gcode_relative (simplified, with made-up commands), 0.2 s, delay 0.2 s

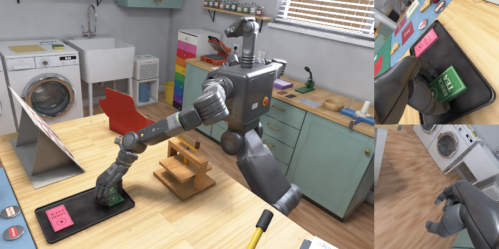R 406 -261 919, 5 1 -100, 94 34 5, 26, tips 15 19 125, 15 75 126, 6 44 74, -10 40 66, -21 39 60. L 60 748 799, -10 2 -99, -14 -99 0, 51, tips 16 -8 125, 21 -74 125, 4 -74 125, -12 -74 122, -28 -70 109. Base. Camera -630 1173 1522, 57 -68 -46, -73 -68 10

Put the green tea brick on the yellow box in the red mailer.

T1 G91 G1 X-0.2 Y-0.3 Z0.0 A0.0 B0.0 C0.0 S25.8
T2 G91 G1 X7.8 Y-8.1 Z49.6 A0.1 B-0.1 C-1.5 S36.0
